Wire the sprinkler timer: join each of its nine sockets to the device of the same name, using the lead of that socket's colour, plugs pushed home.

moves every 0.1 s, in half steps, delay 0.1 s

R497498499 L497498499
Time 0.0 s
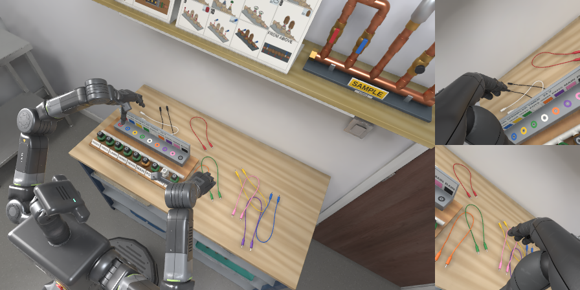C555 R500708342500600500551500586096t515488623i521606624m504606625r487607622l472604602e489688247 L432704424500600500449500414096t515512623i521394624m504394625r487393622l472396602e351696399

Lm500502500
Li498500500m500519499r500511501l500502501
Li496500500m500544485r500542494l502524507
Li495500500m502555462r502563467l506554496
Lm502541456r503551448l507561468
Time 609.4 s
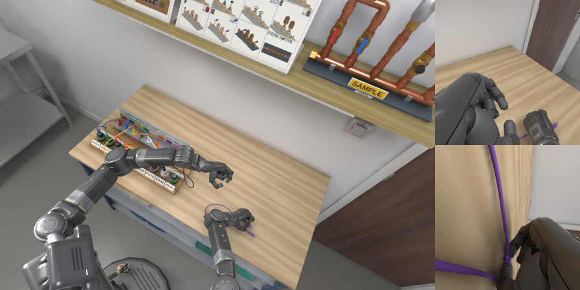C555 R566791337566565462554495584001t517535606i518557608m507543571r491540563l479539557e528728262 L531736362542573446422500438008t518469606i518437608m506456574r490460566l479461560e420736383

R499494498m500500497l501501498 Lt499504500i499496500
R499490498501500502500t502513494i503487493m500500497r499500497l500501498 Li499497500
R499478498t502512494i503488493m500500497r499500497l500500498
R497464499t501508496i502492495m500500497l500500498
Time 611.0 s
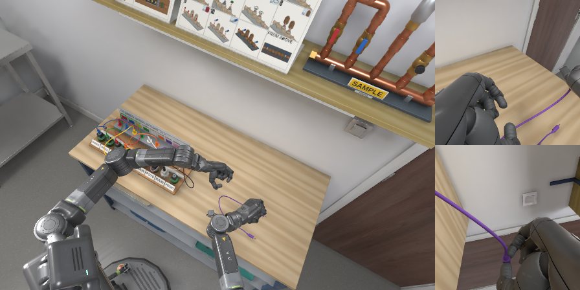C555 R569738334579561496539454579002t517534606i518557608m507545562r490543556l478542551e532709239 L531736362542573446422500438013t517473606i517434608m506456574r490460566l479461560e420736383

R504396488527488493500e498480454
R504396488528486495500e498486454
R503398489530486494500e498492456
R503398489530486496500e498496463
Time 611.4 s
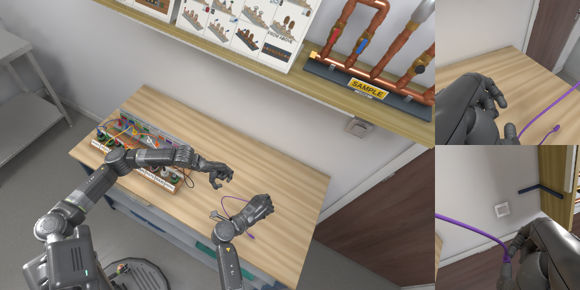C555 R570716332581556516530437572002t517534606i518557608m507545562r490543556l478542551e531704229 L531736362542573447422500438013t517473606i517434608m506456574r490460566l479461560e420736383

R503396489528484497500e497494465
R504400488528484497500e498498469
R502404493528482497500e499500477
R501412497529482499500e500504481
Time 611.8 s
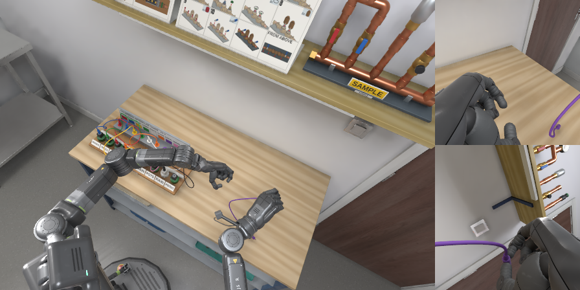C555 R571696331580549535521423560002t517534606i518557608m507545562r490543556l478542551e531703221 L531736362542573447422500438013t517473606i517434608m506456574r490460566l479461560e420736383

R501420502532480500500e501506491
R502426506530480501500
R499428509528480501500
R499420509526482502500
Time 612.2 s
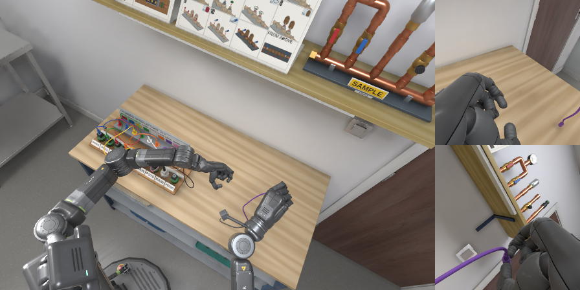C555 R572679332573540555514412545002t517534607i518557608m507545562r490543556l478542551e531704219 L531736362542573447422500438013t517473606i517434608m506456574r490460566l479461560e420736383

R497412509523484501500
R496406508521484501500e494480521
R496400508520486502500e489468523
R494398508518486503500e486464528 L497498499
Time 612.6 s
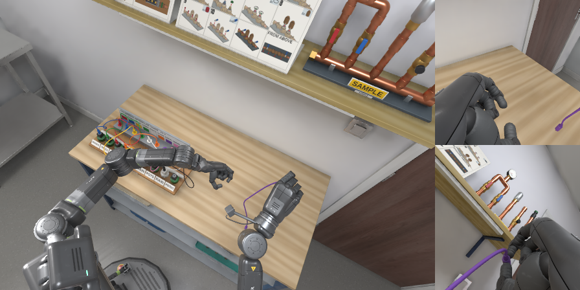C555 R572661335565531570511406532002t517534606i518557608m507545562r490543556l478542551e531703221 L531736362542573447422500438013t517473606i517434608m506456574r490460566l479461560e420736383

R494396508518486503500e483464533 L508498487
R496394508517486501500e480460536 L524498471
R497406505515486501500e477458533 L544498448
R497416503515488501500 L556496429
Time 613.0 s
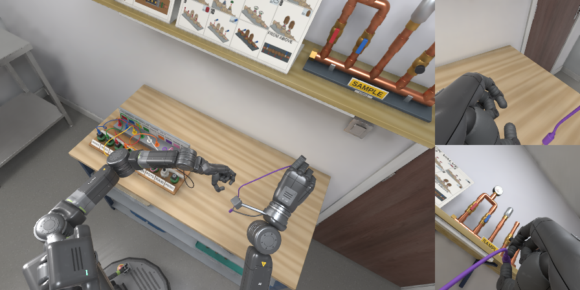C555 R571640337557523579510403521002t517534606i518557608m507545562r490543556l478542551e527694227 L535736358542573446422500438013t517473606i517434608m506456574r490460566l479461560e423736382

R499438503511492503500 L553498430
R499458503507494502500 L541496446
R496474501 L522496470
hold
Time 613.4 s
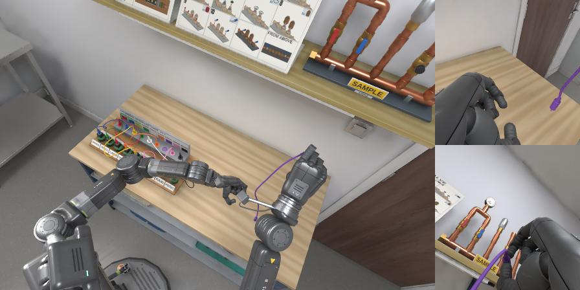C555 R571628338551518584510402515002t517534606i518557608m507545562r490543556l478542551e523687232 L545736345542573446422500438013t517473606i517434608m506456574r490460566l479461560e434733374

L496498501
hold
hold
R496498499
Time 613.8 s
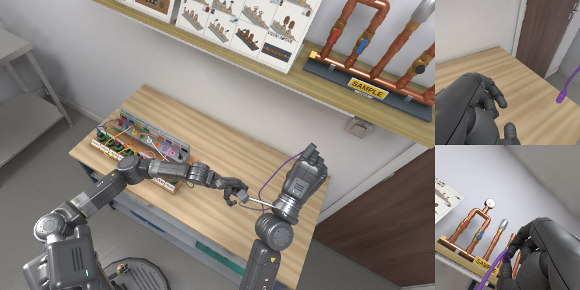C555 R571628338551518584510402515002t517534606i518557608m507545562r490543556l478542551e522686233 L545736345542573447422500438013t517473606i517434608m506456574r490460566l479461560e435733373

hold
hold
hold
hold
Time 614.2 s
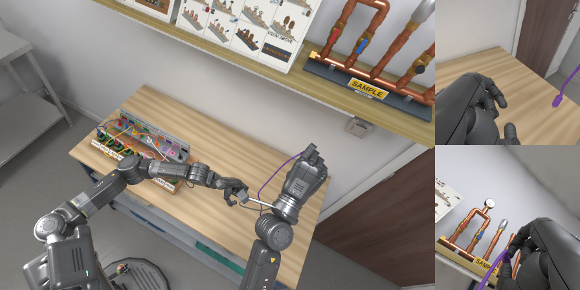C555 R571628338552518584510402515002t517534606i518557608m507545562r490543556l478542551e522687233 L545736345542573447422500438013t517473606i517434608m506456574r490460566l479461560e435733373

hold
hold
hold
hold
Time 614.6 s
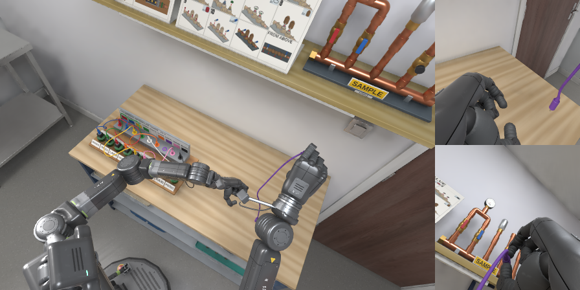C555 R571628338552518584510402515002t517534606i518557608m507545562r490543556l478542551e522687233 L545736345542573447422500438013t517473606i517434608m506456574r490460566l479461560e435733373

hold
hold
R503498495 L509502489499498498500
R510498491 L523506475
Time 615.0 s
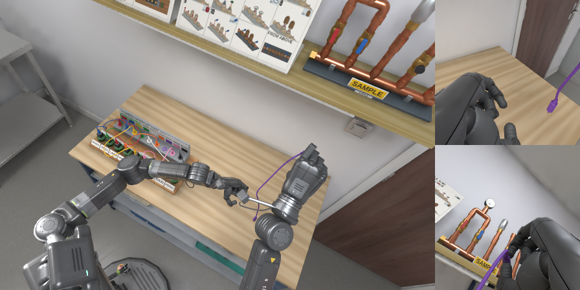C555 R571628338551518584510402515002t517534606i518557608m507545562r490543556l478542551e522687233 L546736345542573447422500438013t517473606i517434608m506456574r490460566l479461560e435733373

R516498486 L539514460499500496500
R516498486 L546514453498500494500
R515498487 L541516457e533500466
R511496488 L529508467499500496500
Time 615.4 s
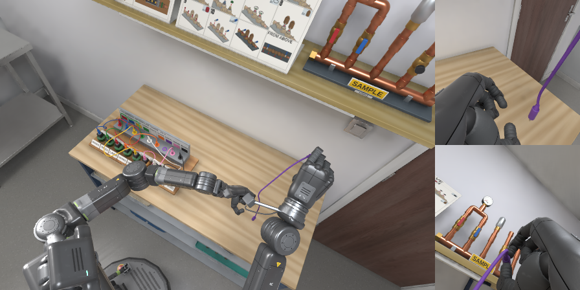C555 R575628336551518584510402515002t517534606i518557608m507545562r490543556l478542551e522686232 L554739336544571446422501437013t517473606i517434608m506456574r490460566l479461560e441735368

L513502483
hold
R494498502
R496498501
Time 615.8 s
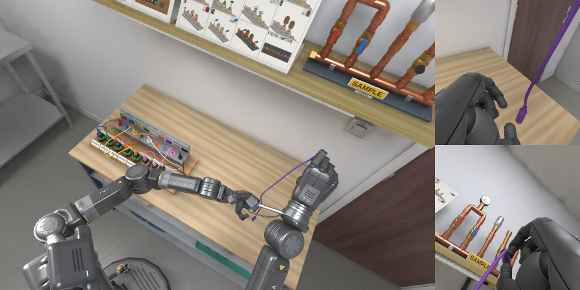C555 R576628334551518584510402515002t517534606i518557608m507545562r490543556l478542551e521685231 L557740333545571446422502437013t517473606i517434608m506456574r490460566l479461560e444734364

hold
hold
hold
hold
R492496501
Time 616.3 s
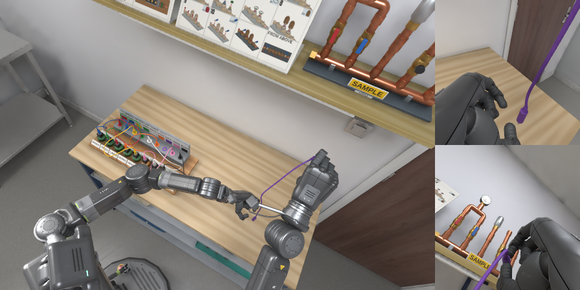C555 R577628334552518584510402515002t517534606i518557608m507545562r490543556l478542551e521685231 L557740333545571446422502437013t517473606i517434608m506456574r490460566l479461560e444734364

hold
hold
hold
R494498502 L501496496503500501500
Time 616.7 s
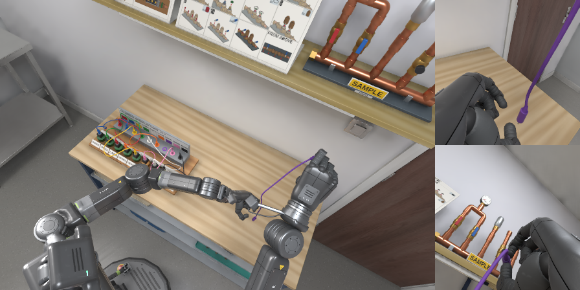C555 R576628334552518584510402515002t517534606i518557608m507545562r490543556l478542551e521685231 L557740333545571446422502437013t517473606i517434608m506456574r490460566l479461560e444734364

L506496487504500505500
L510496480505500509500
L513498477506500511500e523466469
L512496479506500511500e519466468
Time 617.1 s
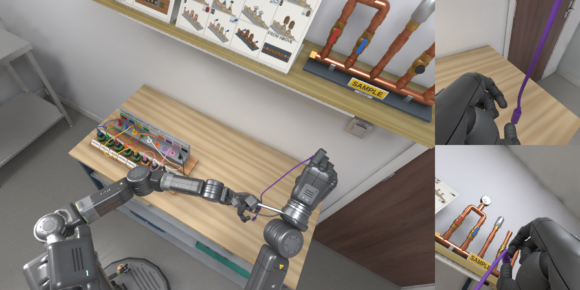C555 R576628335552518584510402515002t517534606i518557608m507545562r490543556l478542551e521685231 L559740330542574447422500438013t517473606i517434608m506456574r490460566l479461560e446732361

L506494485505500509500e515470474
L500496494e506484487
hold
hold
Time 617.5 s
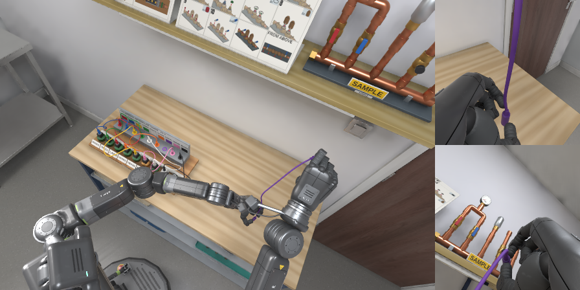C555 R576628334552518584510402515002t517534606i518557608m507545562r490543556l478542551e521685231 L561740328538578450422498438013t517473606i517434608m506456574r490460566l479461560e449726357

hold
L497496499
hold
hold
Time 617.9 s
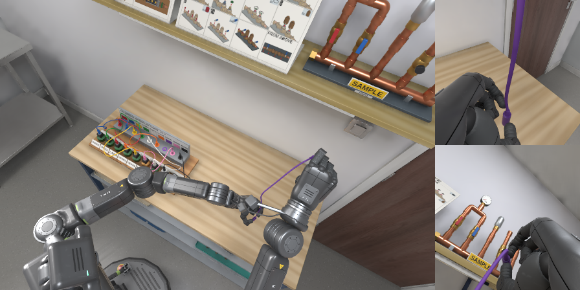C555 R576628335552518584510402515002t517534606i518557608m507545562r490543556l478542551e521685231 L561740328538578450422498438013t517473606i517434608m506456574r490460566l479461560e449726357

L494496500t501495500i501505500
L492494501503500501500e501490497
L494494500i501505500e499482498
Lt500498500i500505500e499484498
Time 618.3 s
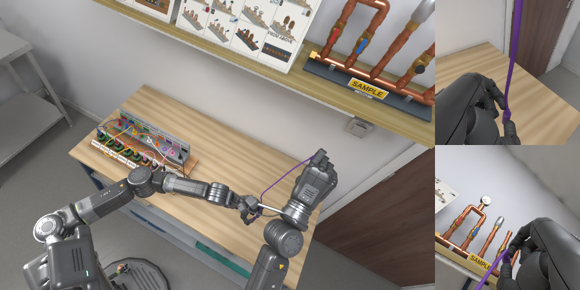C555 R576628335551518584510402515002t517534606i518557608m507545562r490543556l478542551e521685231 L561740328537578450422498438007t518469606i518438608m506456574r490460566l479461560e449725357

Li500505500
Lt500498500i501505500
Lt500497500i501506500
Lt500500499i500501499
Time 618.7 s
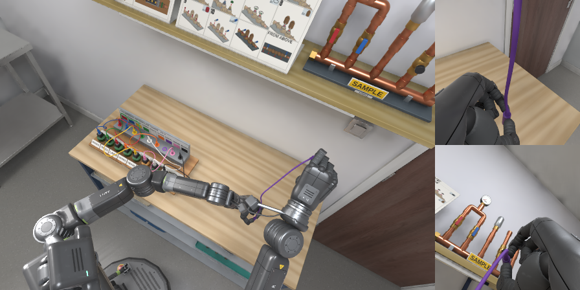C555 R576628335552518584510402515002t517534606i518557608m507545562r490543556l478542551e521685231 L561740328537578450422498438003t517467606i519443609m506456574r490460566l479461560e449723357

Lt501496498i501504497m500500499r500500499l500500499
Lt501491495i501508494m500500497r500500497l500500497
Lt501488494i502511493l501500497
Lm500500497r500500497
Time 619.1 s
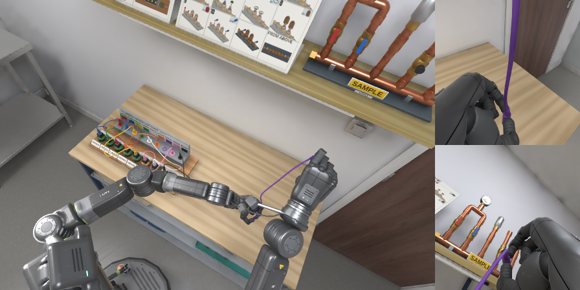C555 R576628335552518584510402515002t517534606i518557608m507545562r490543556l478542551e521685231 L561740328537578450422498438001t518466606i518443608m506456573r490460564l478461558e449723357

Lt501488494i503513493m500500497r500500497l501499498 B500502503
Lm500500497l501499498 B498510513
Lm500500497r500500497l500500498 B495523530
Lm500500497r500500497l500500498 B492536546
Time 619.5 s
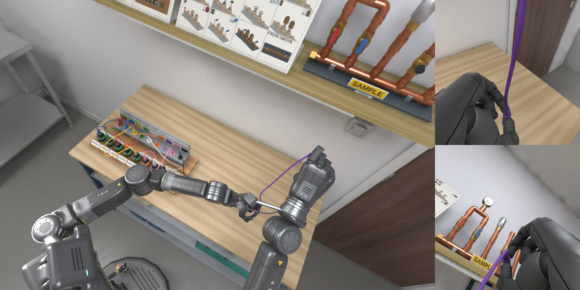C555 R574628339549518585510402515002t517534606i518557608m507545562r490543556l478542551e520685234 L558740332538579452423498436001t518466606i518444608m506456569r490460561l479460555e446723358

Ri501494496 B490545559
Lm500500497r500499497l500499498 B488551566
B488551567
Lm500500497l500499498 B489547561
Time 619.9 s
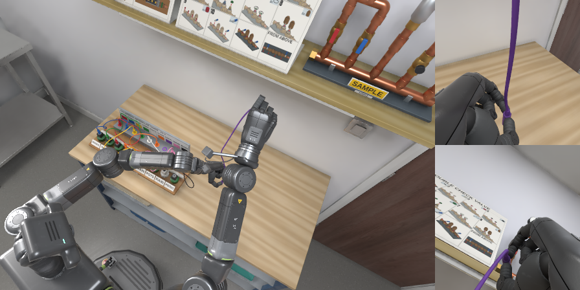C555 R537628381533518592506402517002t517534606i518557608m507545562r490543556l478542551e508684263 L524740371547578459436498423001t518466606i518444609m507456566r490460558l479460553e414723374

B490539551
Lm500499498r499499499l500499499 B493528537
B497516521
hold
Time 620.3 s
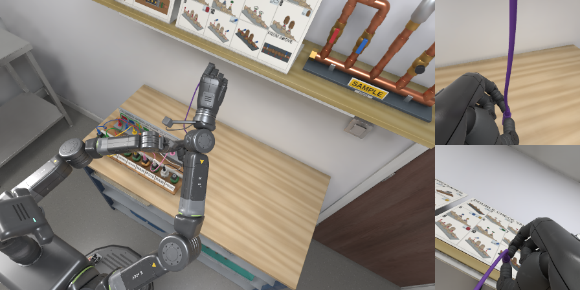C555 R506627405520518596504402518002t517534606i518557608m507545562r490543556l478542551e492685287 L495739394552578466448498415001t518466606i518444609m507455563r490459556l478459551e383723383

Lr500498499
hold
hold
hold
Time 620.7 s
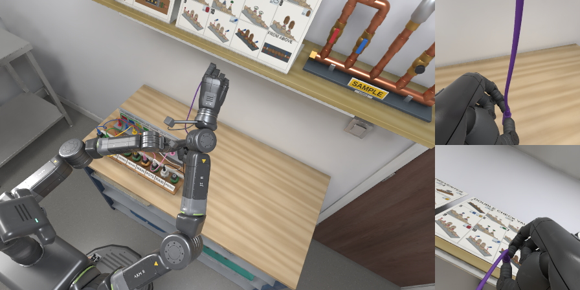C555 R509628405520518596505402518002t517534606i518557608m507545562r490543556l478542551e491685289 L496740393552579466448498415002t518466606i518444609m507455563r490457556l478458551e381723383

R485494501
hold
hold
hold
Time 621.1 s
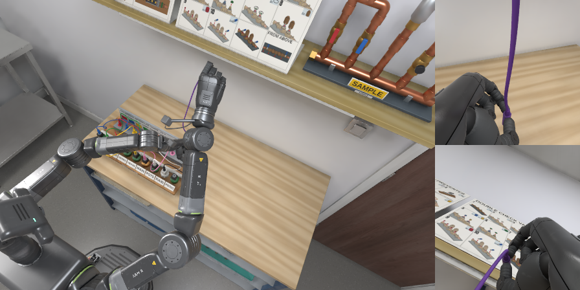C555 R507628406520518596504402518002t517534606i518557608m507545562r490543556l478542551e491685290 L495740394552578466448498415002t518466606i518444609m507455563r490457556l478458551e380723383

hold
hold
L489496504
R492498501 L480498509e482494510
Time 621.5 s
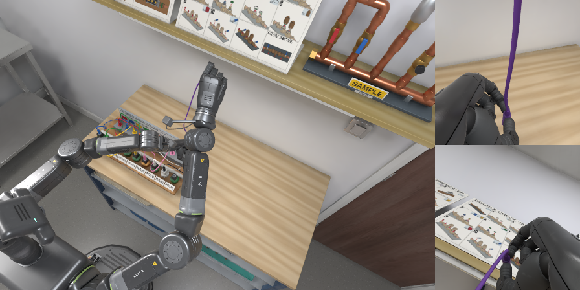C555 R508628406520518596504402518002t517534606i518557608m507545562r490543556l478542551e491685289 L495740394552578466448498415002t518466606i518444609m507455563r490457556l478458551e380723383

R488508502499502503500 L467498515
R480518504496504506500 L456496521499498498500
R466534507490508509500 L446498528
R453546511488510515500 L439498533499498498500
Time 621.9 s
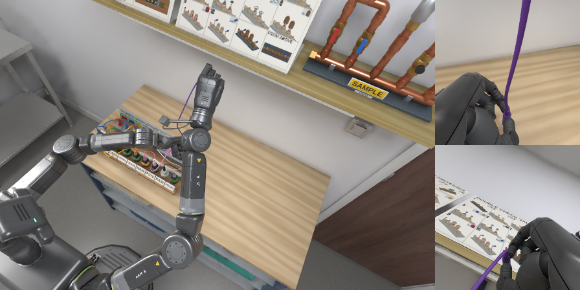C555 R506631406521521595508402520002t517534606i518557608m507545562r490543556l478542551e492687290 L489740398553578466449498414002t518466606i518444609m507455563r490457556l478458551e375723387

R441560513487514519500 L435496534
R435570515484516522500t500507496i501493496 L433496533499498498500
R432572516485518524500t501509496i502492496e490500520 L435498532e440506524
R432574516485518526500t501510495i502491495e482494527 L435498532499500498500e439506520
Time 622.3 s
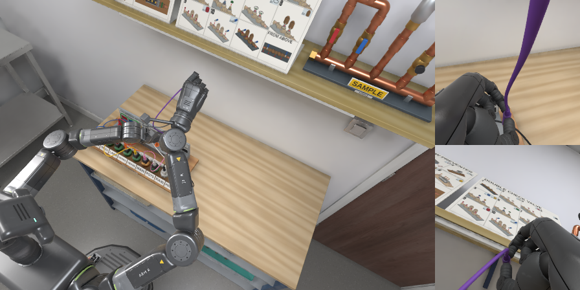C555 R494645409527533590524407527002t517534606i518557608m507545562r490543556l478542551e494691293 L476740405554577467450499414002t518466606i518444609m507455563r490457556l478458551e363725393

R430576517485520526500t501511494i502489494e476494537 L435496532499500496500e440508518
R432576518488520527500t501512494i502488493e473496545 L437496531499498496500
R432576518488522527500t501513493e466496549 L437498533
R434576518489522529500i503488492e459496554 L435500534
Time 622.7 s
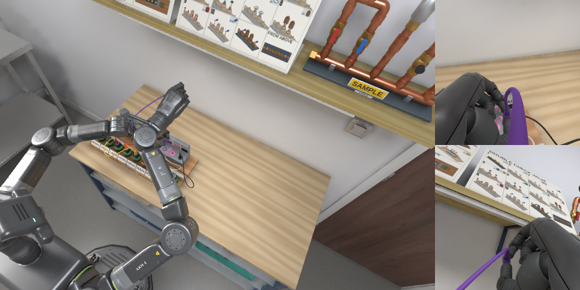C555 R481661413531546583545416530002t517534606i518557608m507545562r490543556l478542551e490690299 L463739412556576467451499413002t518466606i518444609m507455563r490457556l478458551e350727397

R434576518490524528500e454502559 L435498534499498498500
R438576516492524528500e452504560 L437496533
R446578516494524527500e452508558 L439496531499498498500
R456580514495524529500 L439498531
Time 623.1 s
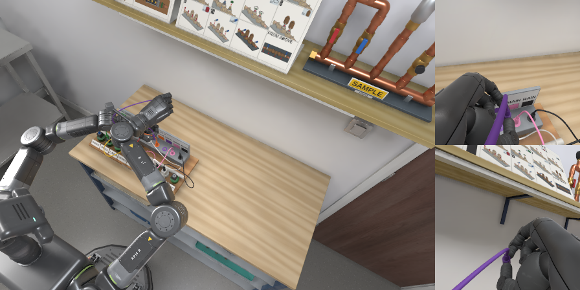C555 R468678417533558575566429525001t517534606i518557608m507545562r490543556l478542551e482690311 L450739420558575468452499412002t518466606i518444609m507455563r490457556l478458551e338729399

R471588514497524528500t501511494i502489493 L439500531499498498500
R482590514499524528500t501507497i502493496 L437496533
R490592516498524526500t501506497i501494497e472538543 L439496533499500498500
R494592515498526526500e470538542 L439496531499500498500
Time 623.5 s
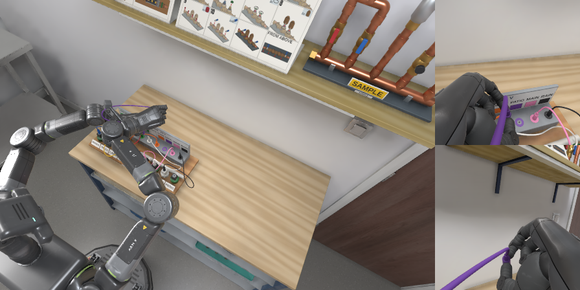C555 R462697420533565568582444514002t517534606i519557608m507545562r490543556l478542551e474696322 L437739427559574468453500412002t518466606i518444609m507455563r490457556l478458551e327731399

R496592514500526525500e473544538 L439498531499498498500
R496592514502526525500e471548539 L439496531499498498500
R498594513502526525500e470552537 L439498531
R497592516504526526500e468556536 L440498530499498498500
